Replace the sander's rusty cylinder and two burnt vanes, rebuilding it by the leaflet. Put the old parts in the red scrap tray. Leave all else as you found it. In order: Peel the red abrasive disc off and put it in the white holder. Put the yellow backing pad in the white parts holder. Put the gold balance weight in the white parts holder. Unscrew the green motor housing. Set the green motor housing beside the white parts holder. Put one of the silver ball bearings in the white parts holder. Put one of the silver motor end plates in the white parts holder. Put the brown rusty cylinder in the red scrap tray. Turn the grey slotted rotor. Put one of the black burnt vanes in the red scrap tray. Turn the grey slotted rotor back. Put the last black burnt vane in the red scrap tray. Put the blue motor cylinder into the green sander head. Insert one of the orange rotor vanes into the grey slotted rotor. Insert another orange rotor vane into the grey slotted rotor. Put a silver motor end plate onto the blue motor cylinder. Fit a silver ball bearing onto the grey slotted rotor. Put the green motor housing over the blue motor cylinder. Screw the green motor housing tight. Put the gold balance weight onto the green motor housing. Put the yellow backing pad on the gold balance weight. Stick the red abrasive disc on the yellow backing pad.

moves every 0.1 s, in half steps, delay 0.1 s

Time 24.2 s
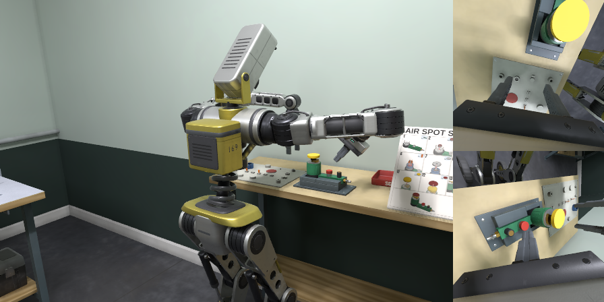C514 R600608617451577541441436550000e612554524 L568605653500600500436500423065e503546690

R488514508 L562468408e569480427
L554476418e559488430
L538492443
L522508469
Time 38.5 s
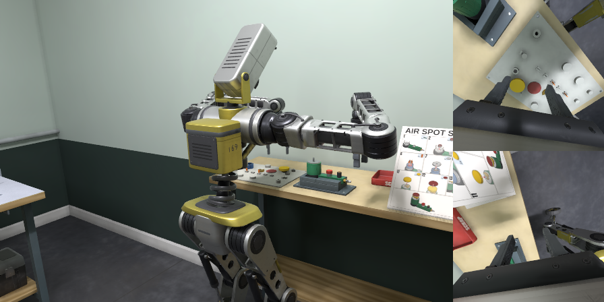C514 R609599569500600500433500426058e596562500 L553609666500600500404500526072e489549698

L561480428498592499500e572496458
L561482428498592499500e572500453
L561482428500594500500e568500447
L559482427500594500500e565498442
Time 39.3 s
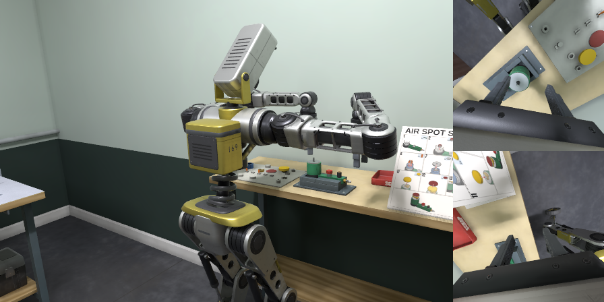C514 R609599569500600500433500426058e596562500 L580602635500600500510500600072e520549676

L509530492500514500500
L501522498
hold
hold
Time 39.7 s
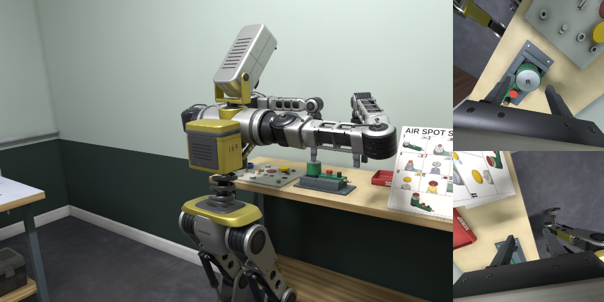C514 R609599569500600500433500426058e596562500 L583608631499600500528500596072e524552672

hold
hold
L499504502500510500500
L500510500500520500500
L500518500500522500500
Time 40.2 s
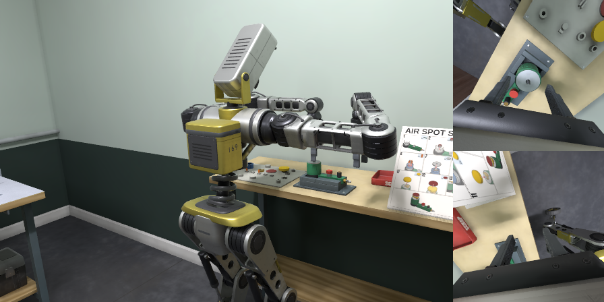C514 R609599569500600500433500426058e596562500 L583608631500600500531500595072e524553672

L500526500500518500500
L500532500500510500500
L500534500
L500530500e499510502
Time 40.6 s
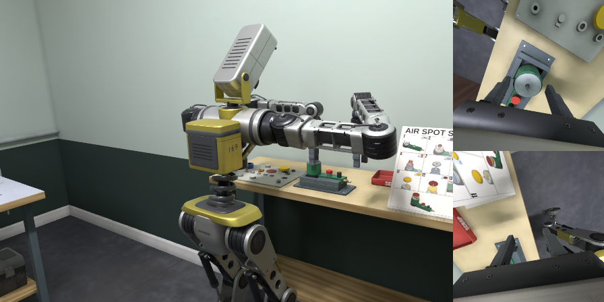C514 R609599569500600500433500426058e596562500 L583613631500600500543500590072e524556672

L500524500e500506500
L498514499
hold
hold
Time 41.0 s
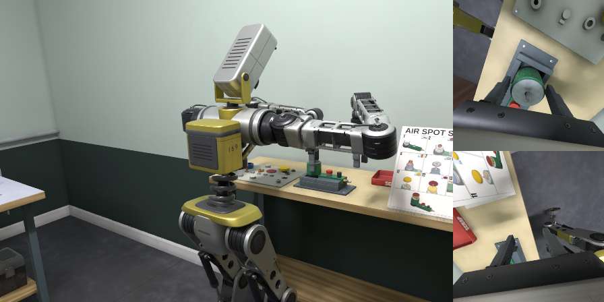C514 R609599569500600500433500426058e596562500 L583619631500600500543500590072e524558672

L500500500500500500476
hold
hold
hold
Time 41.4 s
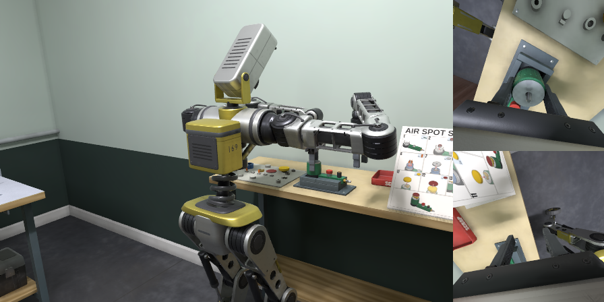C514 R609599569500600500433500426058e596562500 L583619631500600500543500590057e524558672

hold
hold
L502500501500468500500
L502500501500434500500
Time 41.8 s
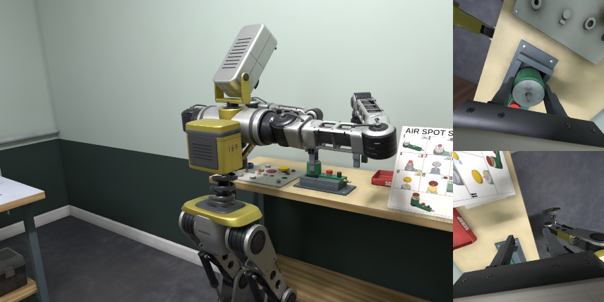C514 R609599569500600500433500426058e596562500 L583619631500600500540500591057e524558672

L502500501500408500500e501494498
L502500501500392500500
L502500501500386500500
L502500501500386500500e501494498
